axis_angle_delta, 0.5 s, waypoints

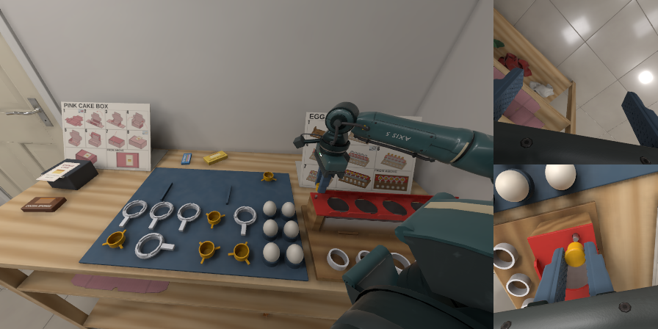R 339 -438 148, 0 1 -100, 82 -57 -1, 20. L 314 474 208, 0 0 -100, 0 100 0, 110. Base. Head -31 35. Camera 105 -45 511, 70 -41 -58, -51 -86 0

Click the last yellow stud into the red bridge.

right position: 0.1 0.0 -2.6; gripper: 1.0
base: 0.0 0.0 0.0
